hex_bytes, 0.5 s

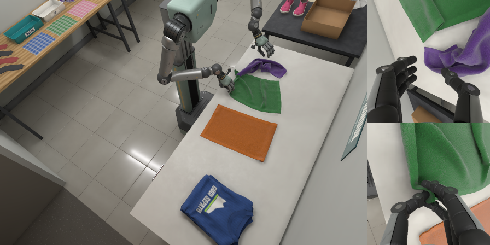R 154 1419 1154, 43 90 -4, 76 -39 -52, 0, tips 0 -7 142, 23 -5 144, 0 11 149, -23 -7 141. L 434 1302 1355, 43 80 -42, -49 60 63, 51, tips 0 35 145, 23 -33 147, 0 -33 147, -23 -33 147. Base. Camera 2266, -12 84 53, 99 14 0

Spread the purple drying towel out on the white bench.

800800800800800800FFF8008008008008008008008008008008008007CA7328FE9665B154798D800800800800800800800800800800800800800800800
